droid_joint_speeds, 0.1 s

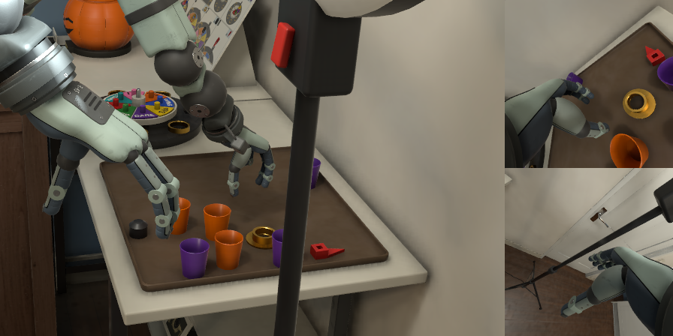R joints 156 -15 -73 107 -73 -24 -2, 426 -368 356, 0 0 -100, 100 0 0, 81, tips 13 -10 103, 18 89 104, 3 90 105, -11 90 102. L joints 138 -11 8 115 30 -3 56, 502 231 83, -1 0 -100, -66 -75 1, 48, tips 13 -9 105, 20 -70 106, 6 -70 106, -8 -34 55. Torso joints 702. Base. Camera 583 -974 707, -6 90 -44, 99 9 6

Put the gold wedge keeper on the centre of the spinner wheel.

[0.01, 0.00, 0.00, -0.02, 0.00, -0.01, 0.02, 0.00, 0.000, 0.000, 0.000, 0.000, 0.000, 0.000, 0.000, 0.000, 0.000, 0.000, 0.000, 0.000, -0.39, 0.13, 0.27, -0.36, 0.19, 0.31, -0.50, 0.40, 0.000, 0.000, 0.000, 0.000, 0.000, 0.000, 0.000, 0.000, 0.000, 0.000, 0.000, 0.000, -0.005, 0.000, 0.000, 0.00]
